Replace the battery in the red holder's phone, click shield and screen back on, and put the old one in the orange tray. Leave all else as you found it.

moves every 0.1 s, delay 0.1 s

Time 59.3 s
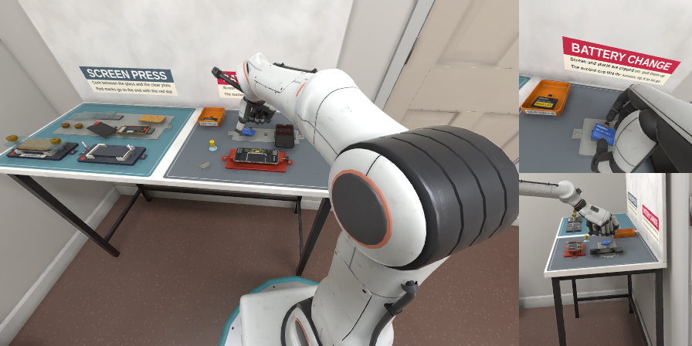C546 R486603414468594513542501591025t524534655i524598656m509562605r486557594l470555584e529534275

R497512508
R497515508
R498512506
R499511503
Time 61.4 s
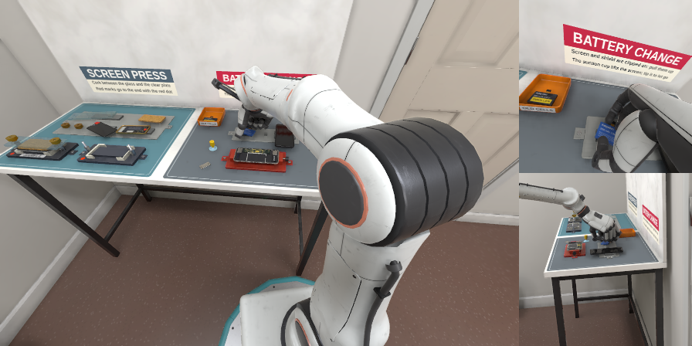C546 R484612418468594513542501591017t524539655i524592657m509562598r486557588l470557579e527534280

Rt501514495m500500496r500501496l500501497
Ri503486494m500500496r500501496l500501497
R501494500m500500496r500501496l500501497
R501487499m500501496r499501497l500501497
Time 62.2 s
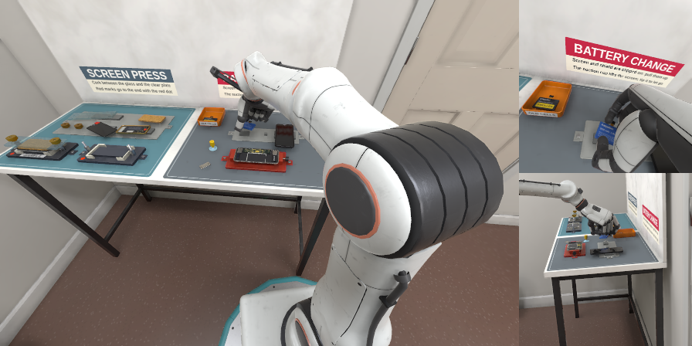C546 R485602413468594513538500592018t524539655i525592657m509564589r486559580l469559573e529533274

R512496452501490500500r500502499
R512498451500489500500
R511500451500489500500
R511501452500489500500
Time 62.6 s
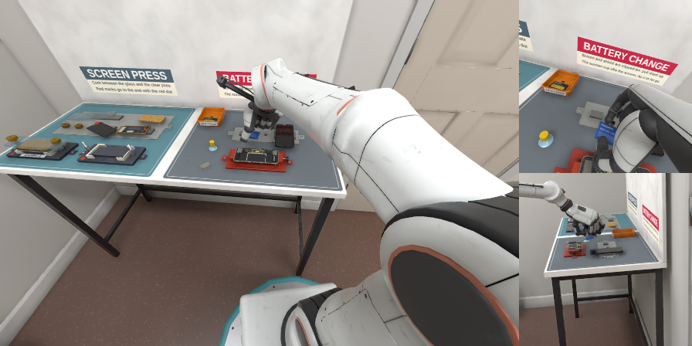C546 R490601392466594510523498597018t524539655i525592657m509564589r486561580l469559573e535533253

R510502454500490499500
R509505459499491499500
R506511474499494500500
R503516489
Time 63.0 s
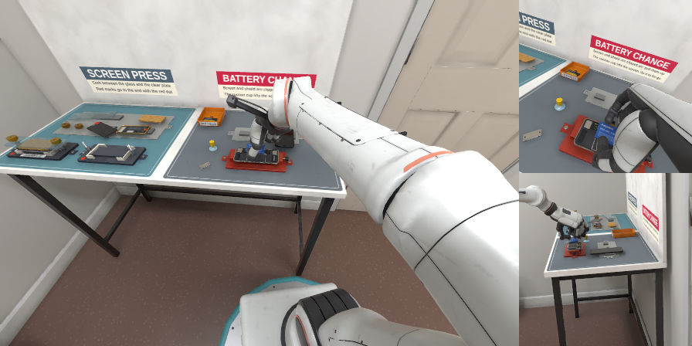C546 R493603376466594507512497599018t524539655i525592657m509564589r486561580l469559573e538536237

R501512498498499500500
R501504500
hold
hold
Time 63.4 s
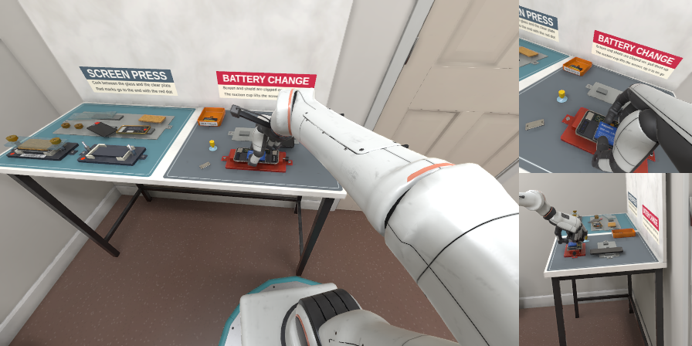C546 R493606375466594505511498599018t524539655i525592657m509564589r486561580l469559573e538536238

hold
hold
R500500500
R500500501
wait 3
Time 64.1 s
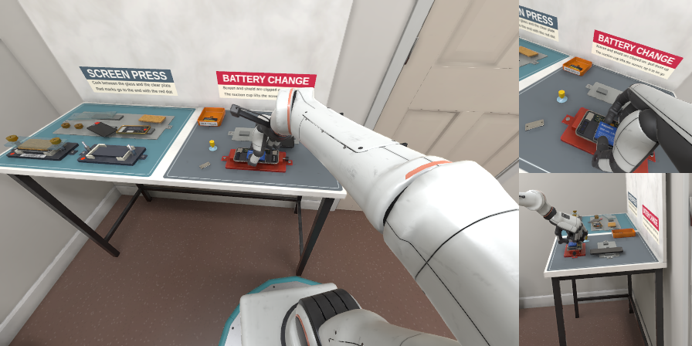C546 R493606375466594505511499599018t524539655i525592657m509564589r486561580l469559573e538536238

R501502500500499500500
R501504500
R501505500
R501504500
hold
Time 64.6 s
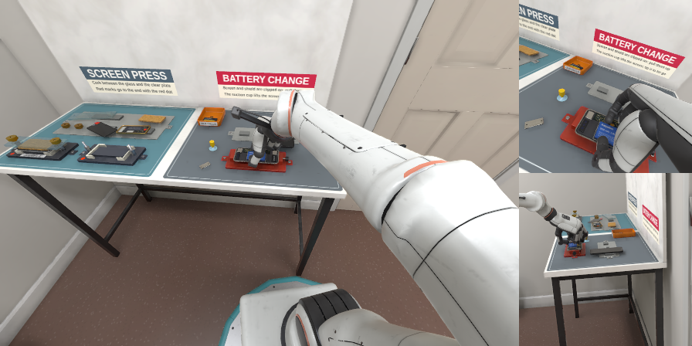C546 R493608375466594505510499600018t524539655i525592657m509564589r486561580l469559573e538536238

R500503499t501511496i501490496
Rt500504499i500496499
Rt500499500i500501500
Rt499498500
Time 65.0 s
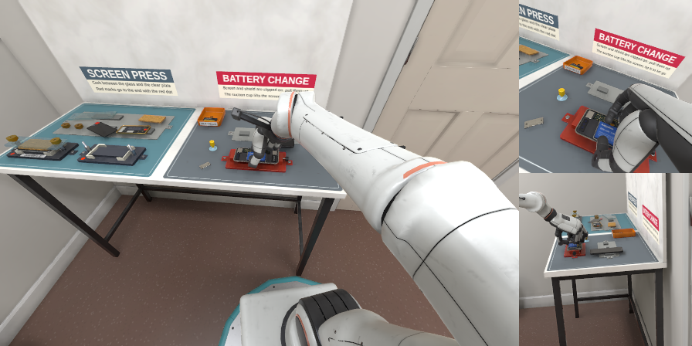C546 R493608375466594505510498600018t525539655i525592657m509564589r486561580l469559573e538536238

Rt499497500i500502500
R501500500t499496501i500503500
hold
Rt499497501
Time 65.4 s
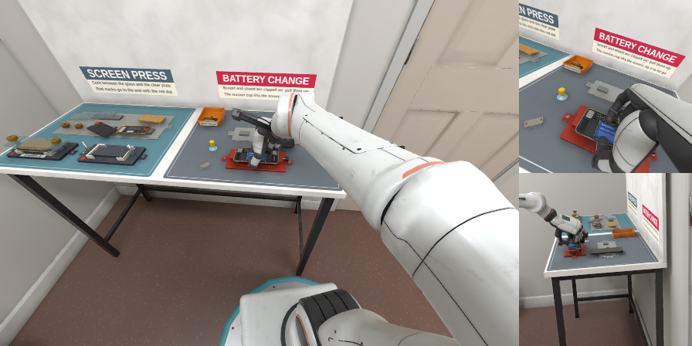C546 R493609375466594505510499600021t525537654i525595657m509564589r486561580l469559573e538536238

Rt499497501
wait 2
Rt499498501
hold
Rt499498501
Rr501500500l499500500
hold
R500498499
R500495500r499500500l501500500
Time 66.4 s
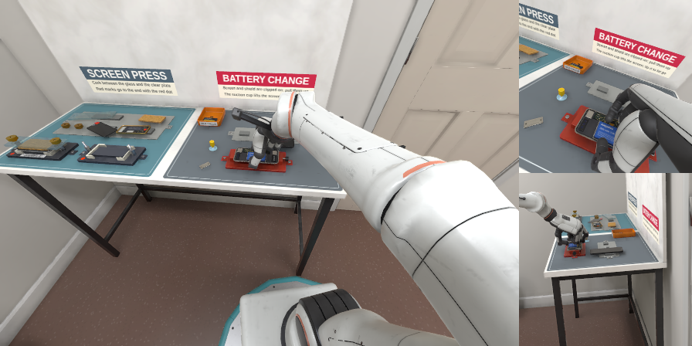C546 R493608375466594504510499600024t524535655i525596657m509564589r487561580l468559572e538536238

R502493506t500500501i500501500m500499502r499499502l501500502
R504495513t500502500i499500500m500499508r499498506l501498505
R506498517t500503499m500499508r500498505l501497507
R506499516m500500509r500498509l501498504
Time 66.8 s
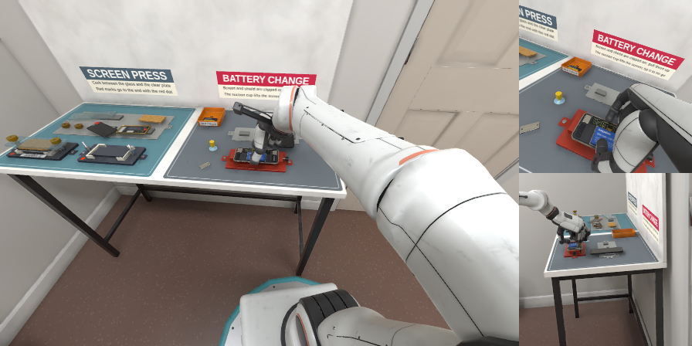C546 R495606380466594504510499600023t524536655i524596657m509563596r486559585l469557577e536535242

R505500512m500499507l501500502
R502501508m500499507r500499507l501500502
R501503503r500500503
R501506500r500500502l500500502
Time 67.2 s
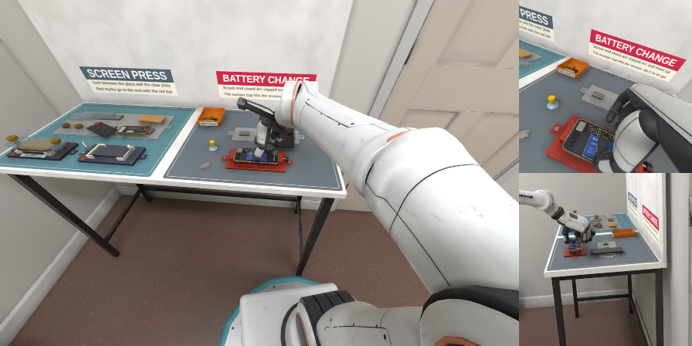C546 R496607383466594504510499600021t524537654i524596657m509562605r486557593l469557581e535534246

R501508498l500500502
R501508497l500500502
R500508498
Rt499498502l501499502
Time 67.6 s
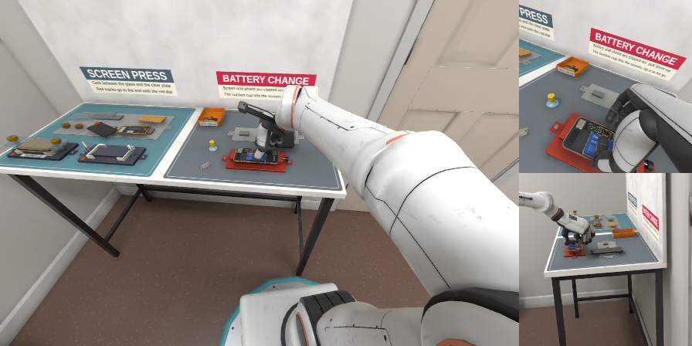C546 R496609383466594504510499600019t525539652i524596657m509562605r486557593l469557583e535534246

Rt498498503
Rt498497504
R500505499i500501500
R499494499t497496504
R497484498501501499500t497495503
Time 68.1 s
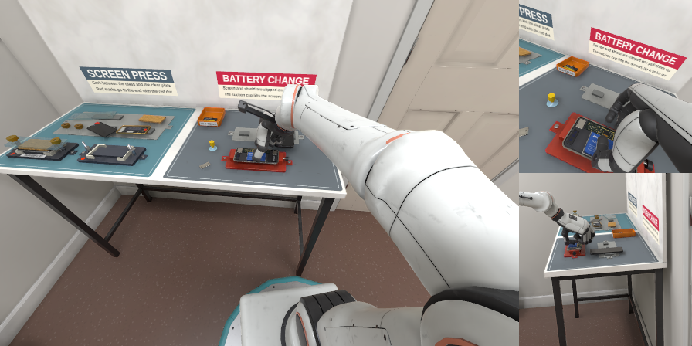C546 R496608383466594504510500600020t524538655i524597657m509562605r486557593l470556584e535534246

R490481495500506498500
R483486493498510496500t501500499
R476492491497513494500t501502498
R473497490496516493500
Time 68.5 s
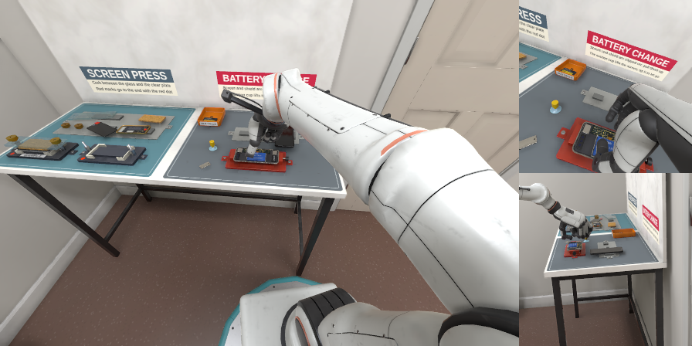C546 R489602380472596506523501597023t523535655i524597657m509562605r486557593l470556584e539534245

R471499490496517493500
R470500490496517493500
R469500490496517493500
R469500489495518493500
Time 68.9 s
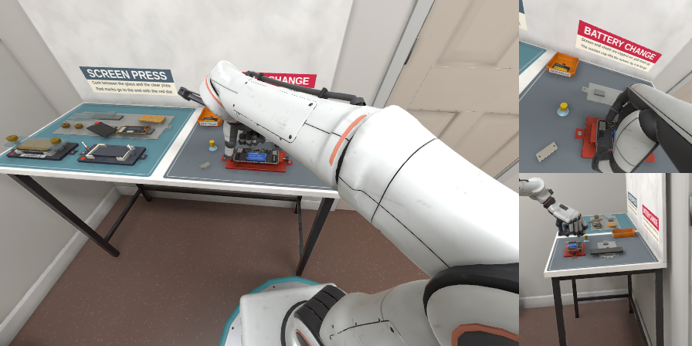C546 R477602376484598507548502588022t523536655i524597657m509562605r486557593l470556584e538533256

R470500489495517493500
R469501489494517493500
R468502489494517493500
R466505488494516494500
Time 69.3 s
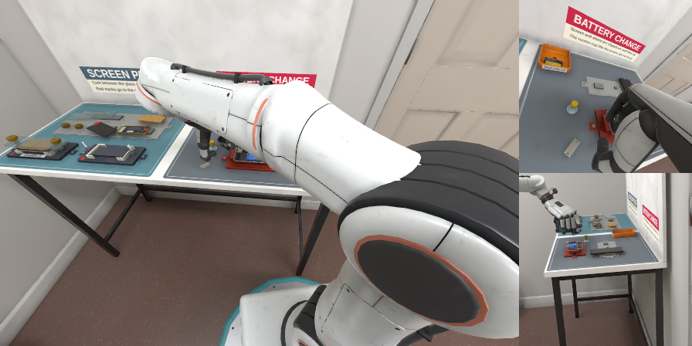C546 R465602371495600504569500572022t523537655i524597657m509562605r486557593l470556584e524533271

R468509488496513495500
R472513489
R480512492498502500500
hold
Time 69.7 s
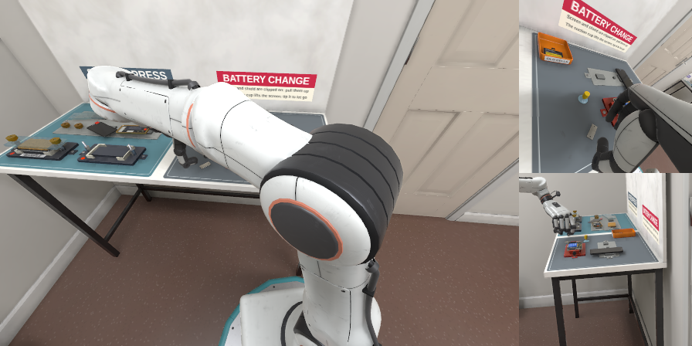C546 R453606367501600501578499563022t523537655i524597657m509562605r486557593l470556584e513536278

R499501499
R501499499
hold
hold
hold
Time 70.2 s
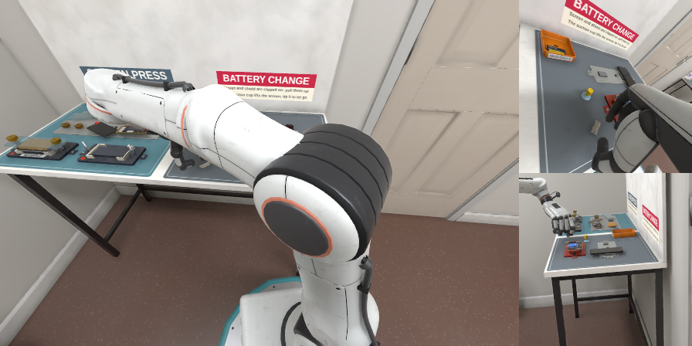C546 R453606366500600500578500563022t523537655i524597657m509562605r486557593l470556584e512536278

R501499499
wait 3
R503507505500499500500
R505514511
R505516511500499500500
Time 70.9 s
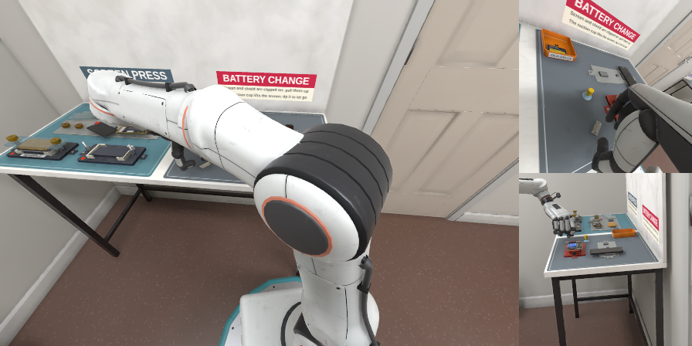C546 R454610369500600500577500564022t523537655i524597657m509562605r486557593l470556584e512537279

R503513507500499500500
R502512504
R502510501
R501505499
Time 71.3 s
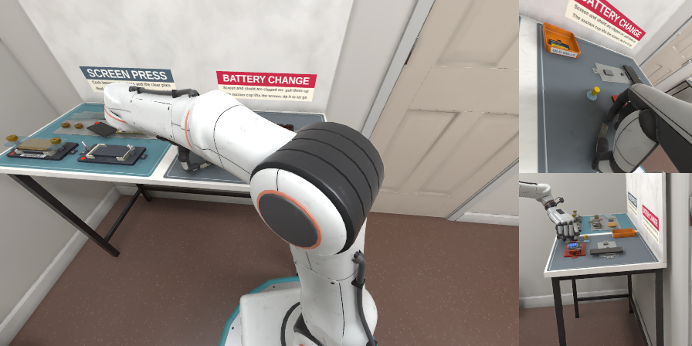C546 R454615371500600500577500564021t523537655i524597656m509562605r486557593l470556584e511537280

hold
hold
Rt501502500i500497500
Rt501504500i500495500
R501500499t501504500
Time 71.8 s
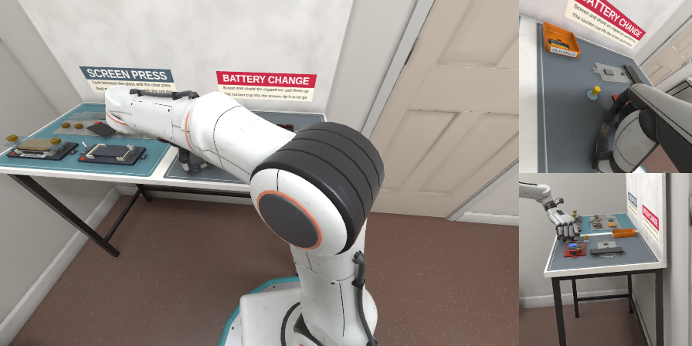C546 R454615371500600500577500564019t524538655i524595656m509562605r486557593l470556584e511537280

Rt500503500i500496500
Rt500502500i500496500
Rt500502500i500496500
Rt500502500i500496501
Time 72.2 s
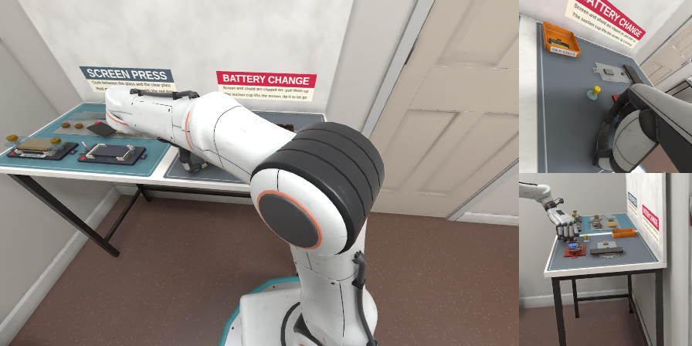C546 R454615371500600500577500564014t524541655i524591656m509562605r486557593l470556584e512537280

Rt500501499i500498499
Rt500506497i501494497m500500496r500500497l500500497
Rt501510495i502489494r500500496l501500496
Rt501511495m500500495r500500496l501501496
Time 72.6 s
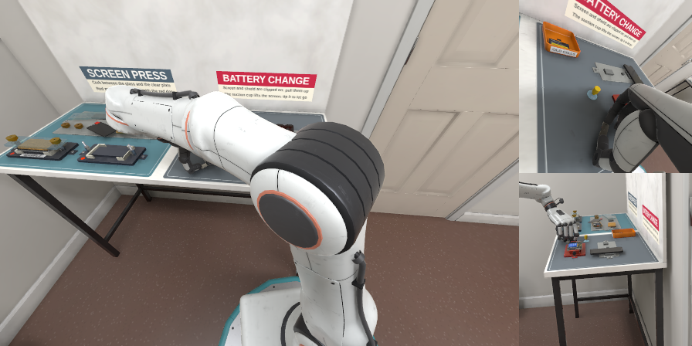C546 R454615371500600500577500564014t524541654i525591656m509562602r486557591l470556582e512537280

Rt501513495i502487495m500500495r500500496l501501496
Rr500500496
Rm500500496r500501496l500501497
Rm500500496r500501496l500501497
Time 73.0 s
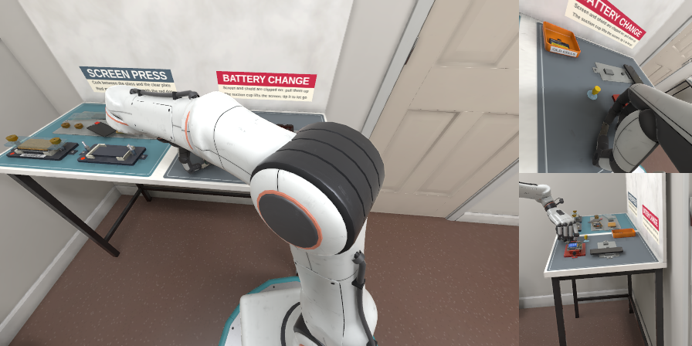C546 R454615371500600500577500564014t524541655i525591656m509562597r486557586l470557577e511537280

hold
R501499500m500500496r499501496l500501497
R501494500
R501487500m500501497r499501497l500501498
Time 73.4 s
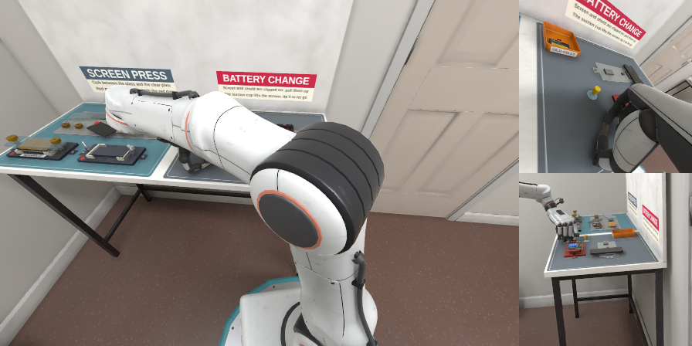C546 R454615371500600500577500564014t524541655i525591656m509562592r486559582l469558574e512537280

R502475500500501500500
R506469500500503500500m500502498r500502498l500501499
R516476503500508500500
R527486507500514500500
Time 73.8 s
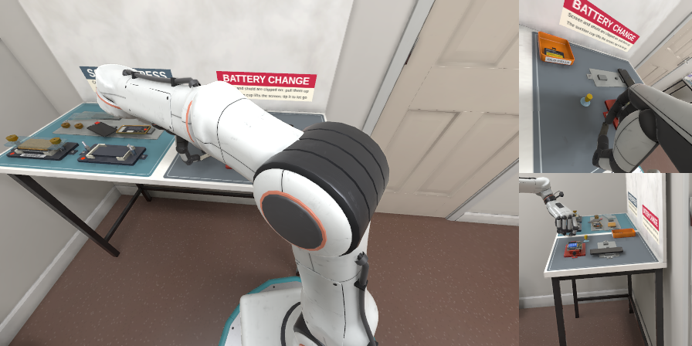C546 R457604372500600500580500560015t524541655i525591656m509564589r486560580l469560572e513537280

R533494508500518500500
R534497508500518500500
R534499508499518499500
R534499508499519499500
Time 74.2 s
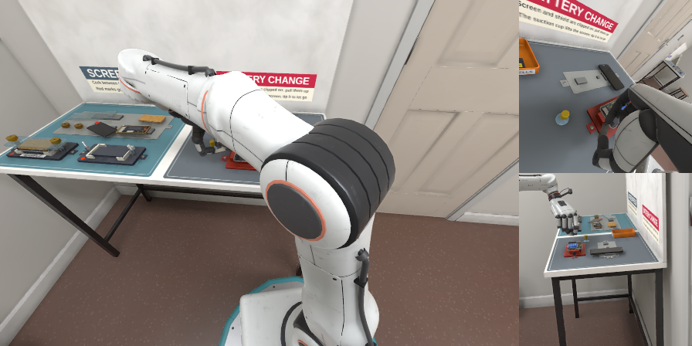C546 R471602375499600500593501537015t524541655i525591656m509564589r486560579l469560572e514537283

R534499508500519499500
R534499508500518499500
R534499508500518499500
R534499508500518499500
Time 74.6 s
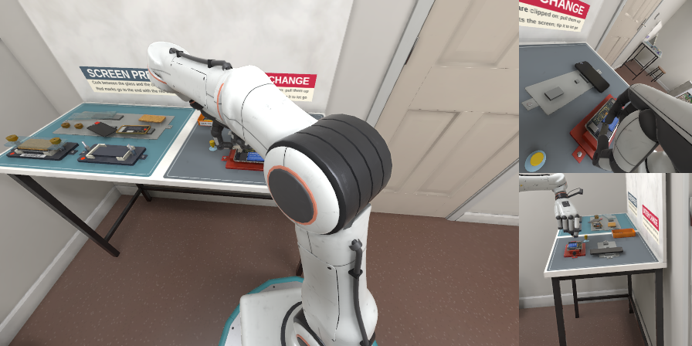C546 R485602378499600500599501510015t524541655i525591656m509564589r486560579l469560572e515538286

R533500507499518499500
R530502506499516499500
R520508505500511499500
R510514502
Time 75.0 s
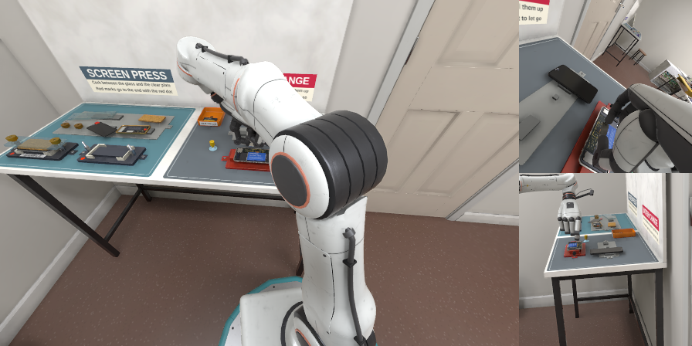C546 R497603381500600500599500488015t524541655i525591656m509564589r486560579l469560572e516539291

R504512500
R502504499500501500500
hold
hold
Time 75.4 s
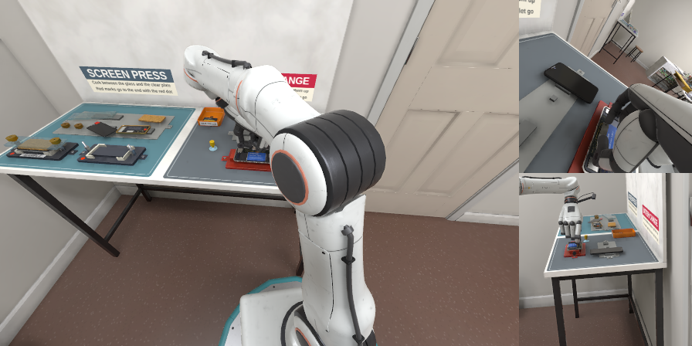C546 R498606381500600500599500486015t524541655i525591656m509564589r486560579l469560572e516539291

R500502500
R500504500
R500505499
R501505499
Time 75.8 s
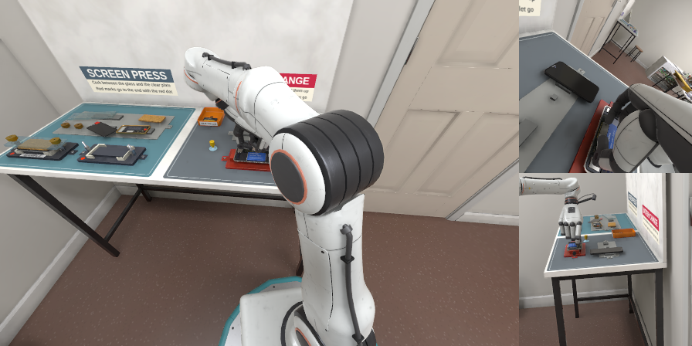C546 R497608381500600500599500486015t524541655i525591656m509564589r486560579l469560572e516539291

R501504499
R501504500
R501505500
hold
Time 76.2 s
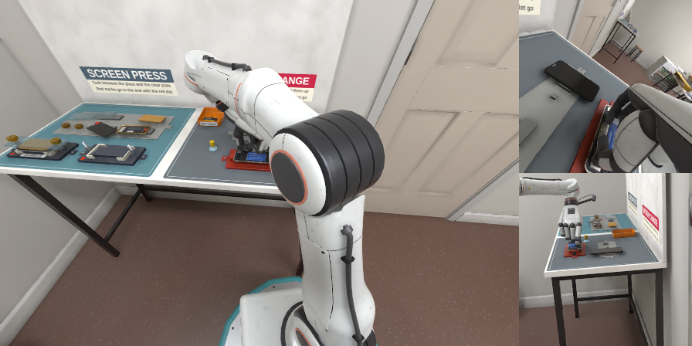C546 R497609381500600500599500486015t524541655i525591656m509564589r486560579l469560572e516539291

hold
R500502500t501507498i501494498
R500500500t500501500i500499500
R501499500t500499500i500501500
R501497500t500498500i500502500
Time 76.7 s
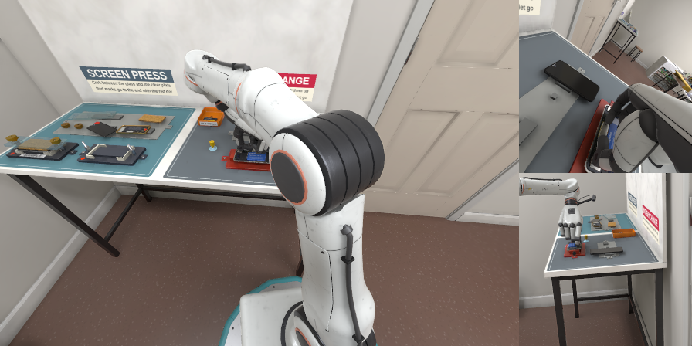C546 R497608381500600500599500486015t524541655i525591656m509564589r486560579l469560572e516539291

R501491500t500497500i500503500
R500484499t499494500i499506500m500499505r500499502l501498503
R501479499i499506500m500498510r500499505l500498504
R501479499m500497511r500496507l501497508
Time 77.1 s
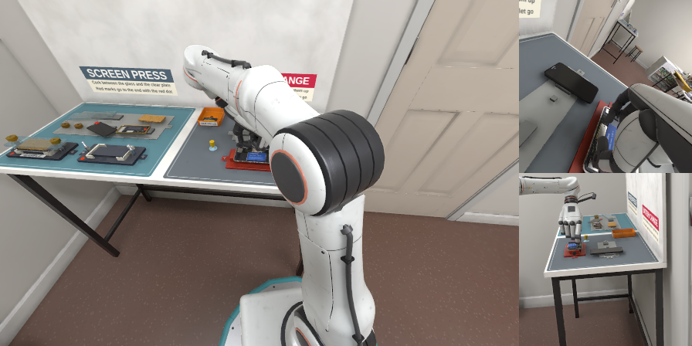C546 R497604381500600500599500486022t524536655i524596656m509564592r486560581l469558574e516539291

R501486499t500499500m500499509r500498508l500499505
Rm500500506r500500506l500500504
Rr500501505l501500502
Rm500500502r500500503l501500502
